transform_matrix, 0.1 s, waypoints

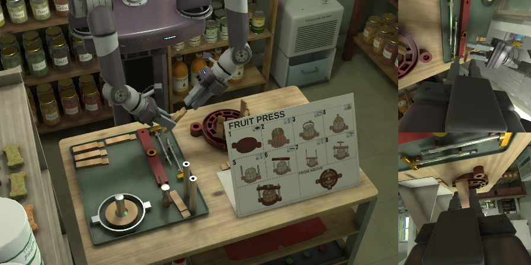R 432 -17 1010, 4 71 -71, -100 1 -5, 23. L 427 60 1067, 3 -71 -70, -3 -70 71, 24. Base. Camera 1648 -334 2173, -68 23 -69, 32 95 1
right matrix: 0.032 -0.999 0.043 0.432 -0.707 0.008 0.708 -0.017 -0.707 -0.053 -0.705 1.010; gripper: 0.023
left matrix: 0.999 -0.031 0.029 0.427 -0.001 -0.705 -0.709 0.060 0.042 0.709 -0.704 1.067; gripper: 0.024
base: 0.000 0.000 0.000

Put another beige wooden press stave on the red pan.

right matrix: 0.032 -0.999 0.043 0.432 -0.706 0.008 0.708 -0.017 -0.707 -0.053 -0.705 1.010; gripper: 0.000
left matrix: 0.999 -0.033 0.032 0.427 -0.001 -0.711 -0.704 0.042 0.046 0.703 -0.710 1.054
